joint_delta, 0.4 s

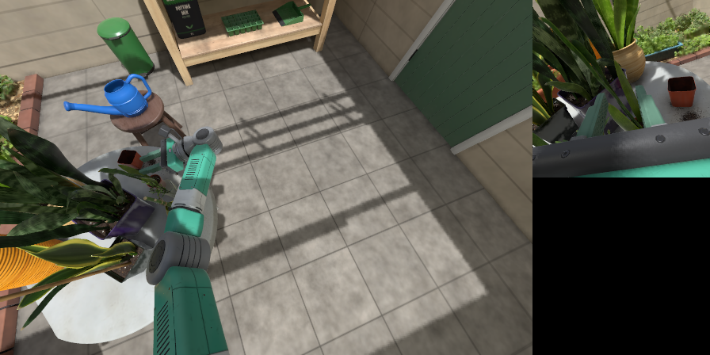R joints 133 -52 -112 54 30 -110 85, 483 413 724, -34 93 -16, 94 33 -10, 40. Torso joints 44. Camera 256 3 1252, 36 2 -93, 5 -100 0

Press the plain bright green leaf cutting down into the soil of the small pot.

R495501538455526523495500
